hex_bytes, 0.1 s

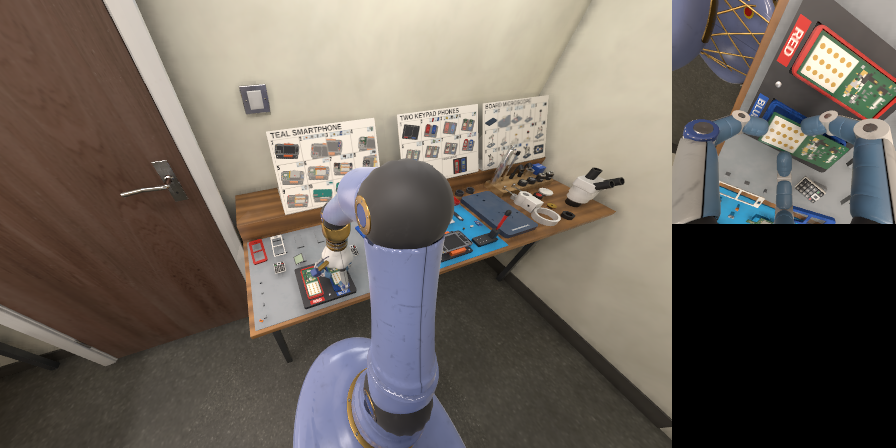R 8 614 397, 4 100 -7, -34 8 94, 41, tips 0 -27 133, 25 14 133, -26 15 133. Base. Camera 648, 0 69 72, 100 0 0

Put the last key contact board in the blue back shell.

8047FD7FD80B80A81CD0B800800800800800800800800800800800800
